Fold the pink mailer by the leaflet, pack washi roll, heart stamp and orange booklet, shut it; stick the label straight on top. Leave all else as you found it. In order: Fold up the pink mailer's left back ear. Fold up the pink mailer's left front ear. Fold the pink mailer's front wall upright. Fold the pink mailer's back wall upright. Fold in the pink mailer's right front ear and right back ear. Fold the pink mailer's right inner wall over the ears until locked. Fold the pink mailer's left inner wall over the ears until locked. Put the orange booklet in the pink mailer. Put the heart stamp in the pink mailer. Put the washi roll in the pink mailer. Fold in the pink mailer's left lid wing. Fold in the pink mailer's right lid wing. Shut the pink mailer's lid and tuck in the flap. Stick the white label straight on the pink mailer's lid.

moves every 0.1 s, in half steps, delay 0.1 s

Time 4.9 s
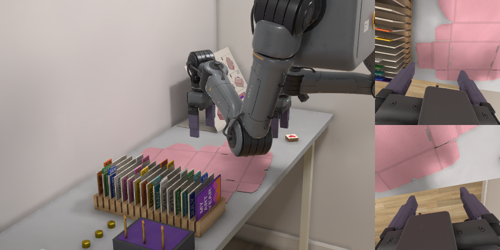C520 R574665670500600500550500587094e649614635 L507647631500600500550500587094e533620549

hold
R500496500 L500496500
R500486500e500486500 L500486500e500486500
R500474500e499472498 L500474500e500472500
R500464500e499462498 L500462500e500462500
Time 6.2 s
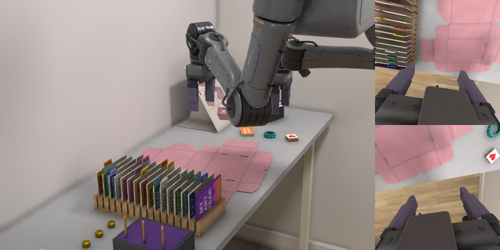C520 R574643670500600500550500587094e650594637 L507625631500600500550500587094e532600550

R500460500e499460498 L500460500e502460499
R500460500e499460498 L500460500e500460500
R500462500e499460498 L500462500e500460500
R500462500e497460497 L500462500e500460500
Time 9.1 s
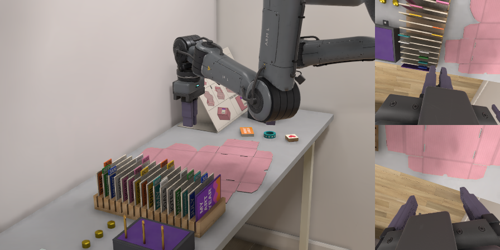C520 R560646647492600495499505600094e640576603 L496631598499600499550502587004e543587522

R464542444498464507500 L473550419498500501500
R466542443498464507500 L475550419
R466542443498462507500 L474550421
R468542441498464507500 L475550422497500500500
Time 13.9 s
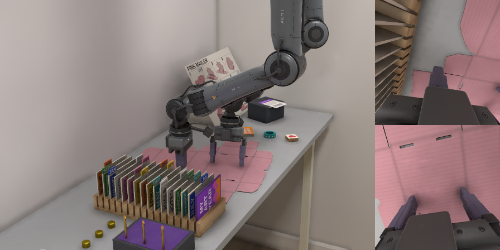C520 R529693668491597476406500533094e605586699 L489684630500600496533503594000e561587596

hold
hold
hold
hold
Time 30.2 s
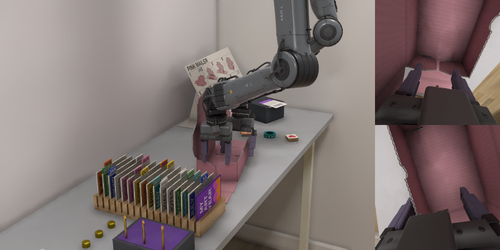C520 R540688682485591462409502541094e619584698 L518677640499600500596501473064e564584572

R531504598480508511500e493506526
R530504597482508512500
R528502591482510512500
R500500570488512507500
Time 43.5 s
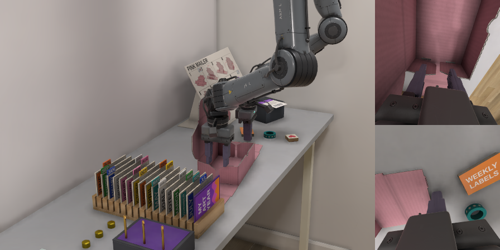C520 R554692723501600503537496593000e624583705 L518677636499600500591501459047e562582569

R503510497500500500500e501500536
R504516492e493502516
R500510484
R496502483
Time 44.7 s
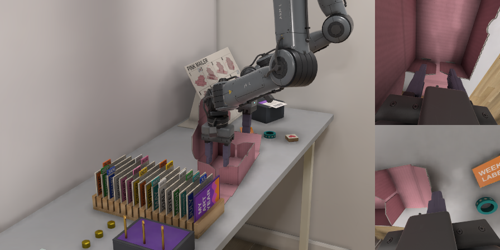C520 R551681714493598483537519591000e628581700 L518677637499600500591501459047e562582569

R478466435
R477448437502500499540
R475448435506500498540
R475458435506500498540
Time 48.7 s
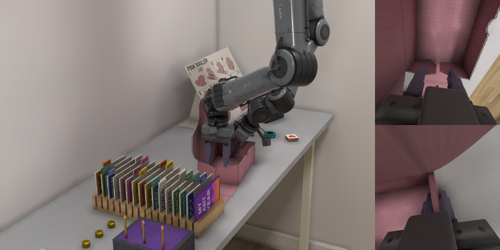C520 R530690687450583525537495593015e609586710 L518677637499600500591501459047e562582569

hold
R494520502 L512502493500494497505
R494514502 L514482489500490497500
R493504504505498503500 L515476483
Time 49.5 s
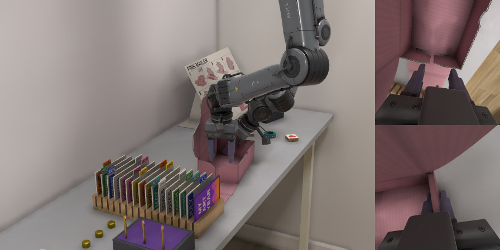C520 R531689692449582525537495593015e612586714 L522673632500600500597500475038e570580566

R520502550 L502502493500464500462
R518502547 L502502493498462501500
R519504549e512496534 L501502492500462503500
R519504549e512494534 L501504492501464502500
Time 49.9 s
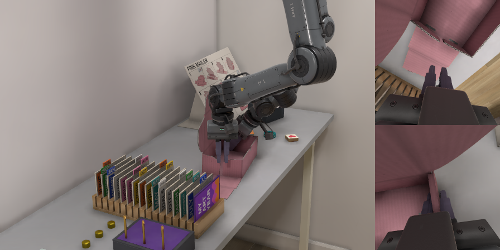C520 R535689702449582525537495593015e617585723 L522673630499600500600501504008e574580567

R517504546e512494527 L502504493500464500500
R510512525e501498507 L502502493498462501500
R502518509 L502502490498466501500
R500518503 L501502494500480500500
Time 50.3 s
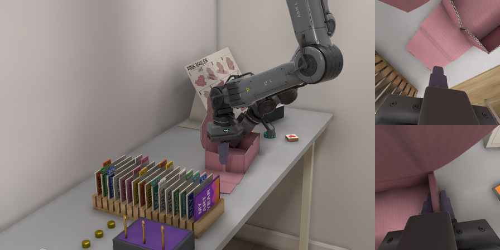C520 R537690708451583524537495593015e618584727 L522673629499600499595502531000e578579569

hold
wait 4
L500500500
hold
hold
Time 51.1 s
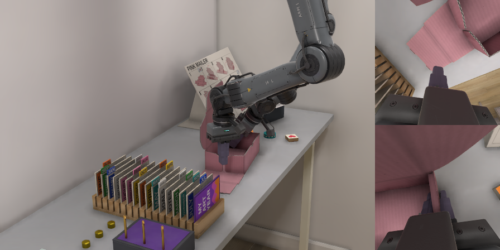C520 R537690708450583524537495593014e618584727 L522673629499600499594501534000e579579569

hold
L492512491500484500500
L482522481498468501500
L479524478498462501500
L478524476500462500500
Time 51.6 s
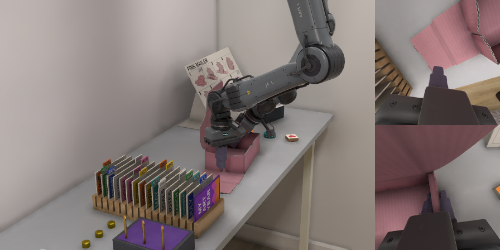C520 R537690708450583524537495593014e618584727 L520676626498600499588502548000e580580572

L478524476500464500500
L477524478498464501500
L479524478498464501500
L481524480500464503500
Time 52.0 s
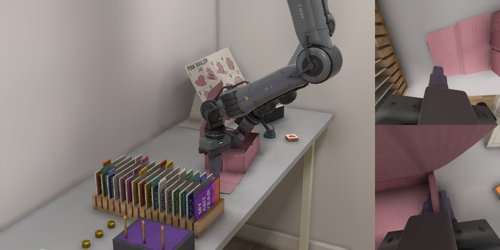C520 R537690708450583524537495593014e618584727 L515682622499600498570502571000e581581578

L481526480500464503500
L485528481500464500500
L490534488500464500500
L495538491498466501500
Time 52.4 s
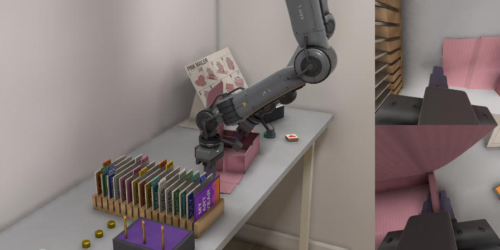C520 R537690708450583524537495593014e618584727 L511688617499600498548503588000e580583585

L499532496498480501500
L503522503
L506512511
L508504519500500500500
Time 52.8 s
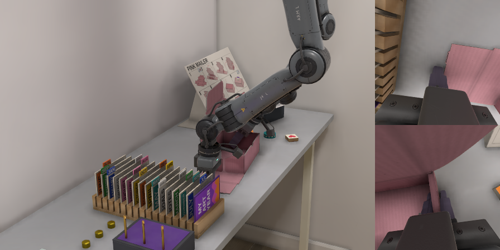C520 R537690708450583524537495593014e618584727 L511694617498600497536504593000e577584590

L509500524504500499500
L508492519510500497500
L508472519518502493500
L509454526525502490500
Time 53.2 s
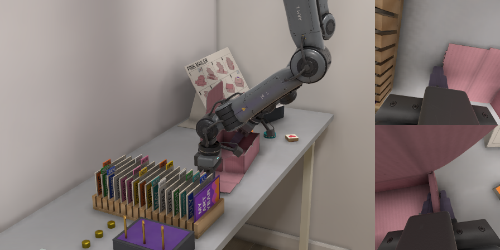C520 R537690708450583524537495593014e618584727 L511692619500600500535500593000e578584591

L515448537530502489500
L519452546528502490500
L524470558518500493500
L529484567510500497500e515494516
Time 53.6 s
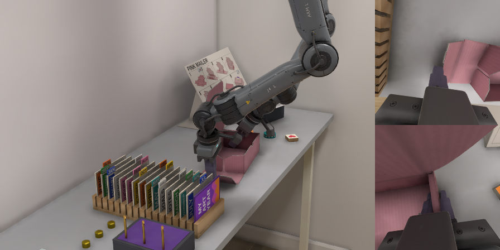C520 R537690708450583524537495593014e618584727 L513682625507598518536481592000e585582600

L526468564504500499500e523492497
L526450557498500501500e529490492
L516464539e521492494
L507486515e506496498
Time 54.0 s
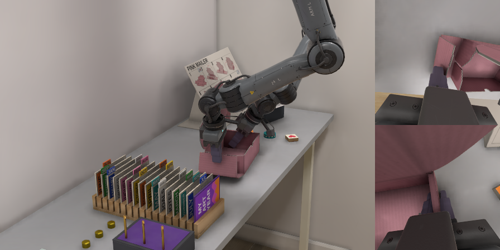C520 R537690708450583524537495593014e618584727 L519674639507598519535480591000e591580600

Le501500502
hold
L500506497
L498536494
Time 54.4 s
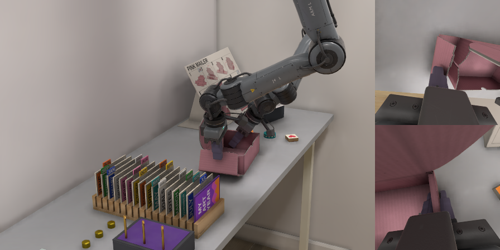C520 R537690708450583524537495593014e618584727 L519674639507598519535480591000e591580600

L496564493
L497548497
L501514502
L506486511
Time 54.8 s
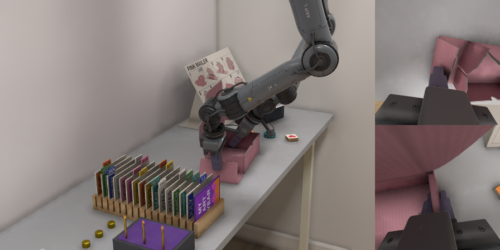C520 R537690708450583524537495593014e618584727 L518683638507598519536479591000e587582600

L511468522
L514462530
L514466530
L510480518
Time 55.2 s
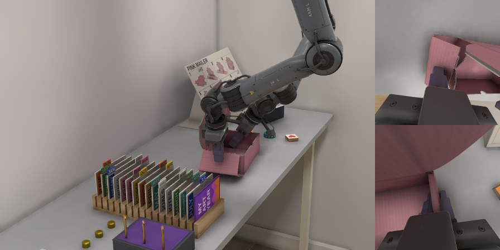C520 R537690708450583524537495593014e618584727 L520676643507598519535479591000e590581600

hold
L500500500
hold
L500498497
L502484483490500503500
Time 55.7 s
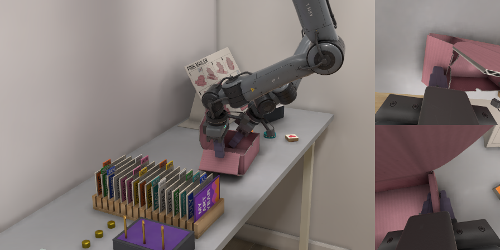C520 R537690708450583524537495593014e618584727 L521674645507598519536480591000e591581599

L508470475478500508540
L522468492475500510540
L534474513478506511540
L524488511487544506540
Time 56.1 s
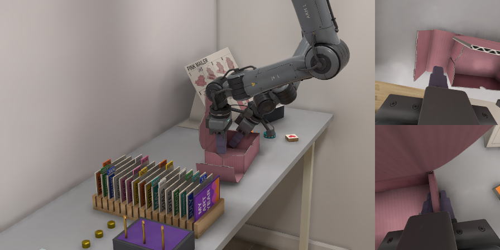C520 R537690708450583524537495593014e618584727 L523669642502600506536493593000e587581585

L511498501496582501533
L503500500500600500500
L502500499500602500500
L500500500500602500500
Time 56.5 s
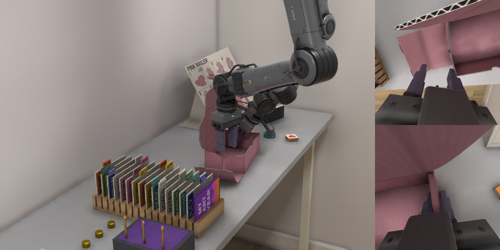C520 R537690708450583524537495593014e618584727 L526667644499600500578501563046e575582573

L500500500502602499500
L500500500500600497500
L500508500502594499500
L489542509513558497500
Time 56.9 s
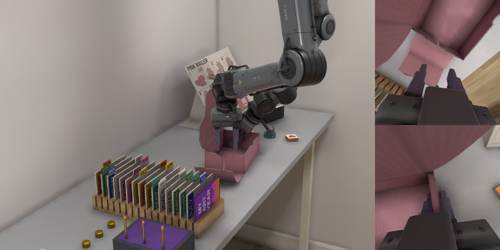C520 R537690708450583524537495593014e618584727 L526667644500600500599500489046e567582569

L483576517524518491500
L488588523527502488500
L495580525525498490500
L506552536518498493500
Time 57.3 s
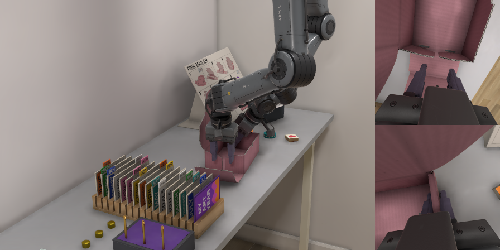C520 R537690708450583524537495593014e618584727 L523684648507598516593500463046e560584575

L517522546509500498514
L522506552503500500500
L522504552500498500540
L519504549498500501540
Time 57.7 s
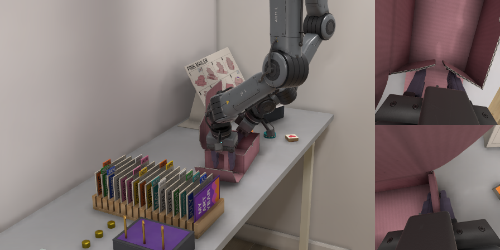C520 R537690708450583524537495593014e618584727 L526689657508597523593500463046e559586581

L516504541496500501540
L513502525496500501532
L507500515
L504500505498500501500
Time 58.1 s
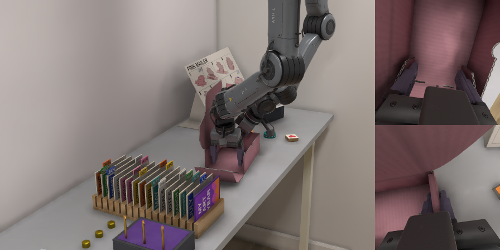C520 R537690708450583524537495593014e618584727 L529689666508598520593500464086e559587587

hold
hold
L500500497
hold
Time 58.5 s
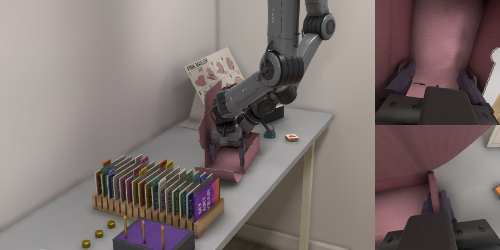C520 R537690708450583524537495593014e618584727 L530689667507598520593500464091e558587588

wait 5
L491492474494500502490
L481484448488500504490
L475476428484500505460e506492457
L475466419481500508460e510488448
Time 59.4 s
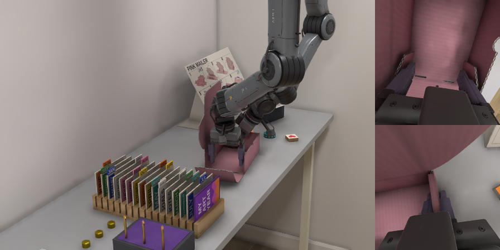C520 R537690708450583524537495593014e618584727 L527687659505599514593500463092e559586581

L479454414482500507460
L481448417488500504460
L477456415490500503460
L472468412491500502460
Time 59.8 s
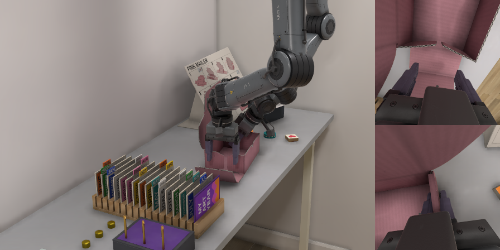C520 R537690708450583524537495593014e618584727 L523678643501600504593501464072e562583571

L465482410496500501460
L465496415500492500460
L477502449500456500460
L493502485500418500500
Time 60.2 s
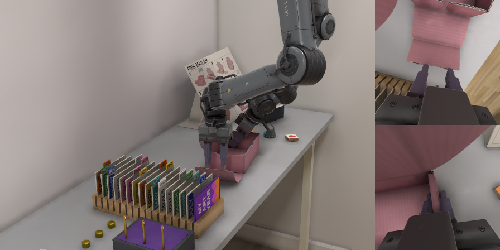C520 R537690708450583524537495593014e618584727 L515673624500600500594500466032e566579563

L501500502500402500500
L502500499500398500500
L502500499500398500500
L502500499500398500500
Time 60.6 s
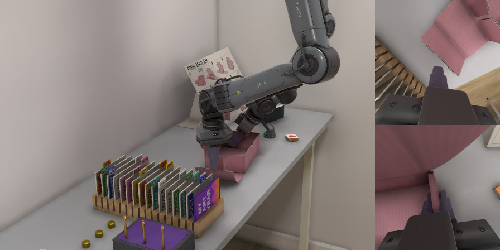C520 R537690708450583524537495593014e618584727 L514673622500600501590500543000e581580573

L500500500498398501500
L498504501500406500500
L489520499511444494500
L486538499522482489500
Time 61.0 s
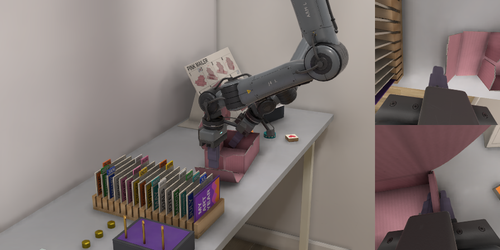C520 R537690708450583524537495593014e618584727 L514674622500600501544499590000e586580582

L493544504527498488500
L502540506525502490500
L504524505515502496500
hold
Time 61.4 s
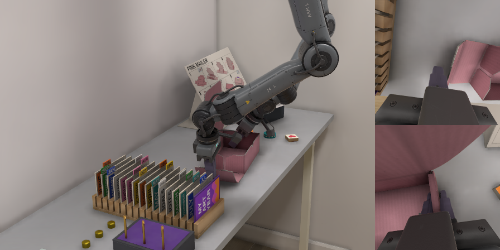C520 R537690708450583524537495593014e618584727 L513682623508598519535479591000e585583601

hold
hold
L513496528
L525486559
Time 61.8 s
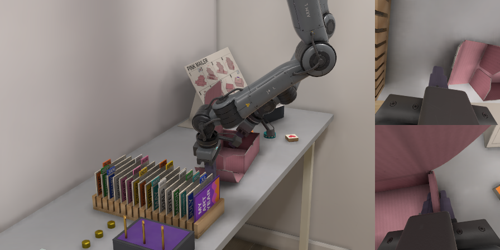C520 R537690708450583524537495593014e618584727 L514683625508597521536478591000e585582602

L530466571497500500500e528490490
L529448567496500501540e528490477
L526446567494500502540e520494468
L527454565494500502540e504498463
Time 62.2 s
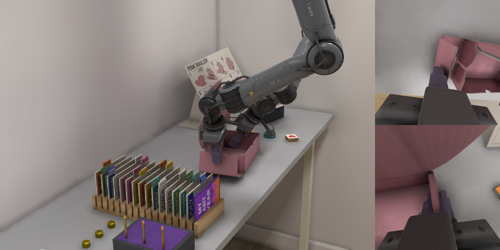C520 R537690708450583524537495593014e618584727 L519675639507598518536480591000e590581600

L527472561496500501540e494502474
L524492555500500500540e487504490
L519508549500500500540e486506501
L513514535500500500534e488506507
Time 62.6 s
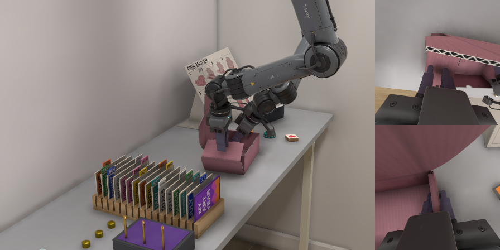C520 R537690708450583524537495593014e618584727 L524670652506599516536483592027e589581594

L508510519
hold
L502502499
hold
hold
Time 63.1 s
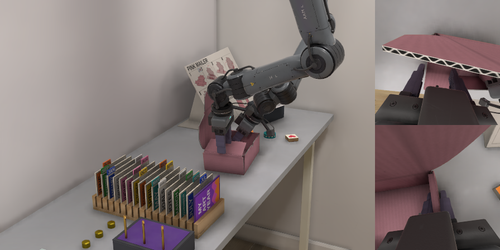C520 R537690708450583524537495593014e618584727 L526672656506599516536483592054e587582595

hold
hold
L503502500
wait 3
L505520506
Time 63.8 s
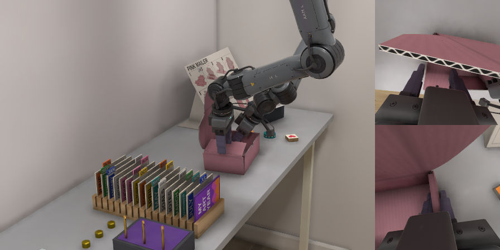C520 R537690708450583524537495593014e618584727 L526672656506599516536483592054e587582595

L507538515
L508546516493500504500
L506548513482500507500
L505548506478500508500
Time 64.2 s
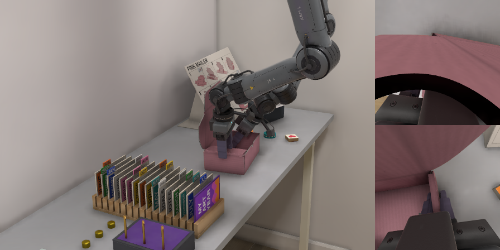C520 R537690708450583524537495593014e618584727 L527679659505599514536485592054e583583596

L501544502479500509460
L495528497490500513460
L489508496500500518460
L488500494504500520500
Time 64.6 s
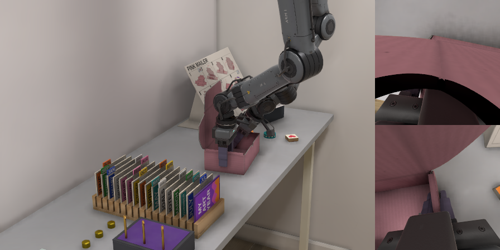C520 R537690708450583524537495593014e618584727 L527687660497600501536500593055e573586597

L485498494506500521500
L481500495509500526490
L480502501508502532490
L481502495508502532490
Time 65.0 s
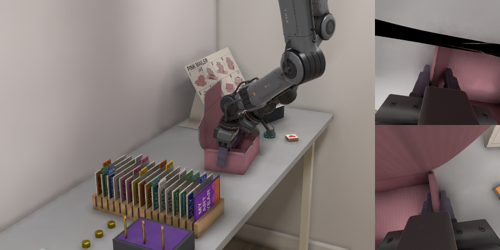C520 R537690708450583524537495593014e618584727 L523687659480598506536502593033e573586591

R500514500507500505517 L479504494507500531490
R497510500 L481504495507500528473
R493504498 L478504495506500526500
L480504501506500529500
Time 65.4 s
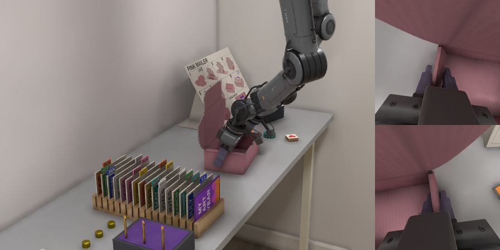C520 R537690708450583525537495593015e618584727 L520687659460591512537504593023e574585589

R493506498505498503500 L480504501504500527500
L488504504502500519493
L491506502499498511493
R494498499 L493512501498496507497
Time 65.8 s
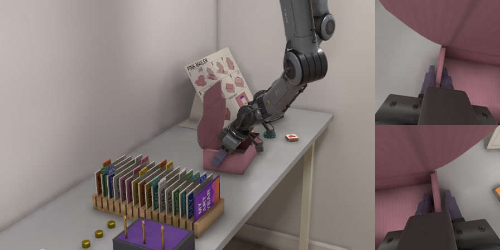C520 R537690708450583525536493593031e618584727 L518687659447583518538505592013e574585588

R494488499499502506500 L493524501
R494484499 L493534501
R497490503 L493546501495496504508
L496542501
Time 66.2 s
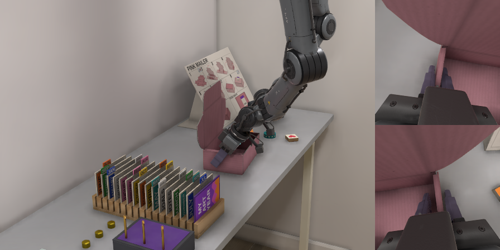C520 R537688707449582525536494593031e619584727 L517688659446582518538504592015e573585589

L497530503499498506505
hold
L496526501498500507500
hold
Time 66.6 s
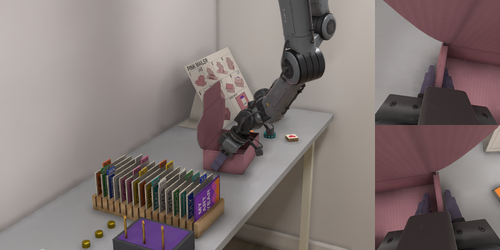C520 R536688707448582525537494593031e619584727 L517690659447583517537505593015e573586591

hold
hold
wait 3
R498498507
hold
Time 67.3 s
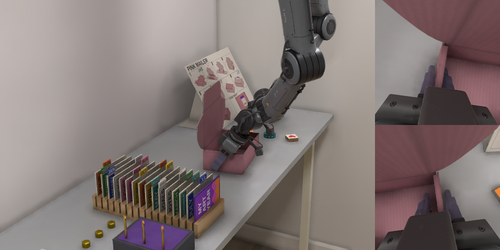C520 R536688707448582525537494593031e619584727 L517690658447583516537505593015e573586591

hold
R500500503
hold
R501498504499500498500 L494526502498500507517
R505474503493502488500 L493522504
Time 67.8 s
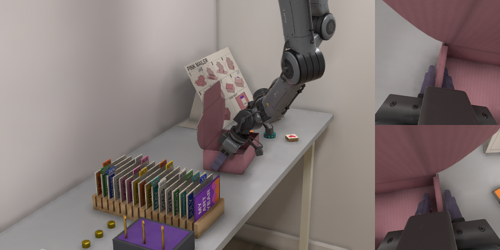C520 R536688708448582525537494593031e619584727 L517690658447583516537505593015e573586591

R510444502485504476500 L491520505
R514426501480502470500 L489516506499500508500
R520420502480502470540 L488512507
R530442514485514479540e537478524 L485510507
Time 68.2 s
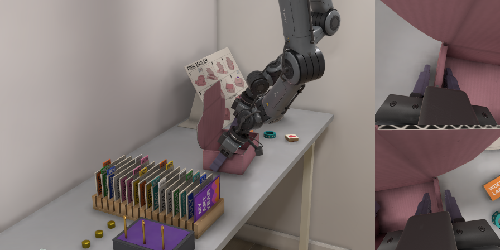C520 R539673707467593514538499592031e626579736 L517690659447583516538506592032e573586591

R540476527490528490540 L488506504501500507500
R545494530493534495540 L493498501502500506500
R547496529495536497500 L494486499504500502500
R544496529495536497500 L502460499498498488500e503496466
